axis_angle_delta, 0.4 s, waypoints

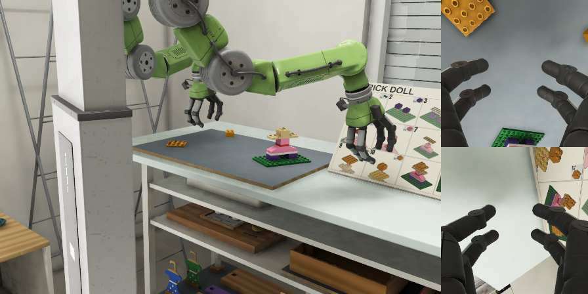R 523 -276 123, 40 -7 -92, 92 -4 40, 44, tips 18 -30 147, 18 30 146, -18 30 146, -18 -30 146. L 373 345 102, 16 7 -98, 94 29 18, 61, tips 18 39 140, 18 -38 139, -18 -39 139, -18 38 139. Base. Camera -381 -1041 416, 49 83 -25, 86 -50 2

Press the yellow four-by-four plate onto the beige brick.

right position: 0.0 0.0 0.0; rotation: -0.26 0.95 -0.20 0.1; gripper: 4.4; thumb: 0.0 0.0 0.0; index: 0.0 0.0 0.0; middle: 0.0 0.0 0.0; ring: 0.0 0.0 0.0
left position: -7.3 5.3 -4.4; rotation: -0.22 0.79 -0.57 10.4; gripper: 6.1; thumb: 0.0 0.0 0.0; index: 0.0 0.0 0.0; middle: 0.0 0.0 0.0; ring: 0.0 0.0 0.0
base: 0.0 0.0 0.0
